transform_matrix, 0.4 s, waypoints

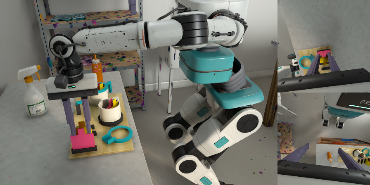R 349 -131 1048, 0 0 -100, 0 100 0, 128. L 552 430 810, 0 0 -100, 100 7 0, 33. Base. Camera 420 1037 1239, -6 -88 -47, -99 9 -4
right matrix: -1.000 -0.001 0.001 0.349 -0.001 1.000 0.002 -0.131 -0.001 0.002 -1.000 1.048; gripper: 0.128
left matrix: -0.066 0.998 -0.003 0.552 0.998 0.066 0.000 0.430 0.000 -0.003 -1.000 0.810; gripper: 0.033
base: 0.000 0.000 0.000

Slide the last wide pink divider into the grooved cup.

right matrix: -1.000 -0.001 0.000 0.348 -0.001 1.000 0.002 -0.131 0.000 0.002 -1.000 1.048
left matrix: -0.069 0.998 0.002 0.552 0.998 0.069 0.002 0.430 0.002 0.002 -1.000 0.808
